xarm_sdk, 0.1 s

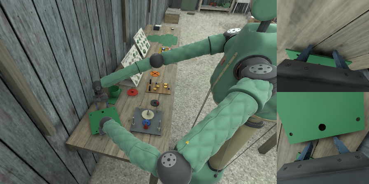R 966 138 25, -13 16 -98, 82 58 -1, 70. L 830 351 20, 20 -28 -94, 82 58 0, 70. Base. Camera 484 890 944, 17 -73 -66, -97 -24 2
right.set_servo_cartesian([966.1, 138.2, 25.5, -179.5, -11.9, 125.2])
right.set_gripper_position(539)
left.set_servo_cartesian([830.0, 350.7, 20.1, 179.9, 20.0, 125.2])
left.set_gripper_position(542)
base.move(0.0, 0.0, 0.0)

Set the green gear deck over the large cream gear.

right.set_servo_cartesian([961.8, 138.3, 44.1, -180.0, -12.3, 122.8])
left.set_servo_cartesian([831.7, 350.7, 40.4, 180.0, 19.8, 122.0])
base.move(0.0, -0.1, 0.0)
